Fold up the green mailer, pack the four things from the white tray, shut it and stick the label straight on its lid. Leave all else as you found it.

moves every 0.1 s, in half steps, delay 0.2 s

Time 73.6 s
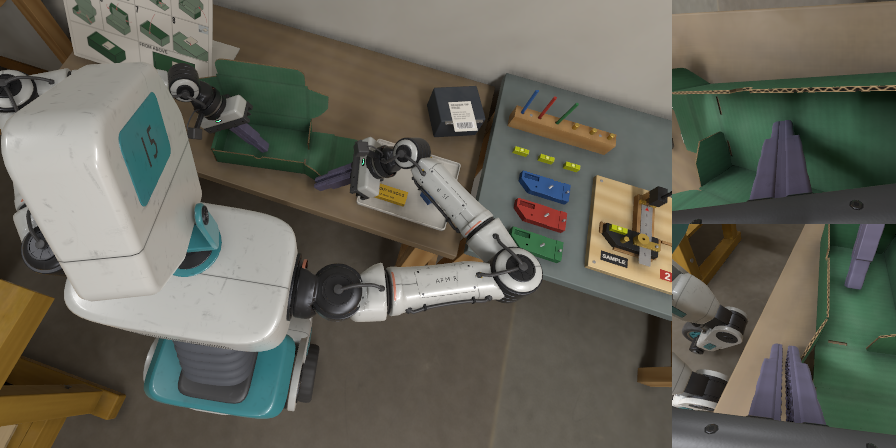C568 R498724365429571507510500599009e585670296 L464730394554584495417554510000e357662375

R464502550500500500521
R442500528500502500500
R439500514
R448500507e485490537
R470502504
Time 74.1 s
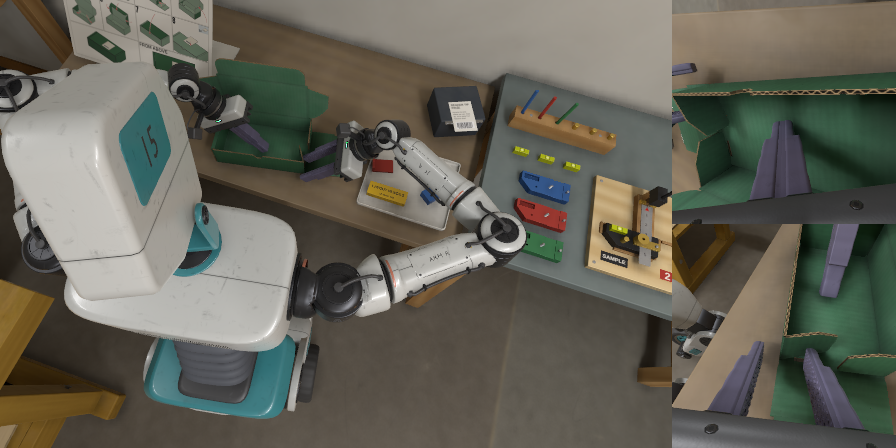C568 R488726377430571507510500599056e581671312 L464730394554584495417554509000e357662375

hold
hold
R502502499500500500460
R500502500500500500460
R501502502500500500460
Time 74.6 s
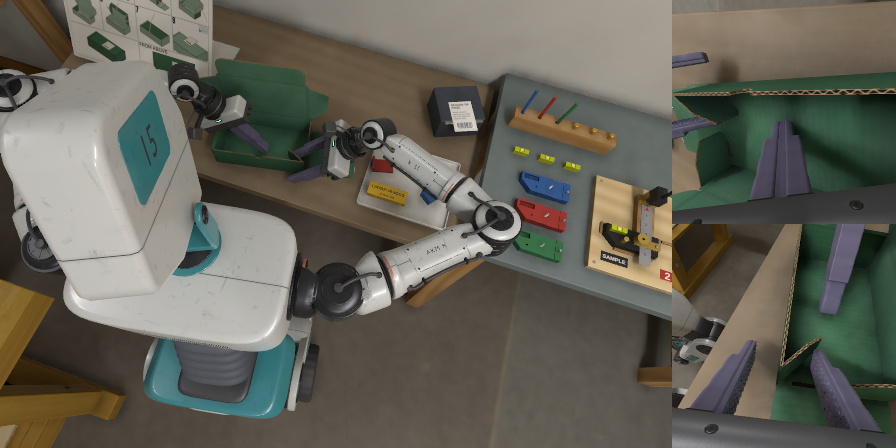C568 R483726378430571507511500599062e579670317 L464730394554584495417554509000e357661375

hold
R501502502500500500468
hold
hold
hold
